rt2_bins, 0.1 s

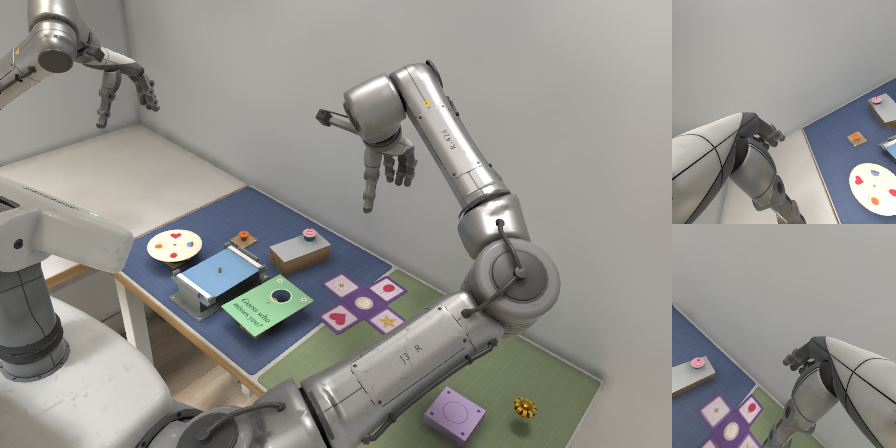R 664 -116 1091, 0 0 -100, 100 0 0, 104, tips 9 -10 133, 25 112 135, 7 113 135, -11 113 131. L 543 401 1136, 0 0 -100, -100 0 0, 104, tips 9 10 133, 25 -112 135, 6 -113 135, -11 -113 131. Base. Camera -145 -466 1614, 72 39 -57, 52 -85 7

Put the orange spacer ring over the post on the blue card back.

0 129 128 128 128 128 128 0 128 128 128 128 128 128 128 128 128 128 128 128 129 128 128 128 128 128 0 128 128 128 128 128 128 128 128 128 128 128 128 126 128 128
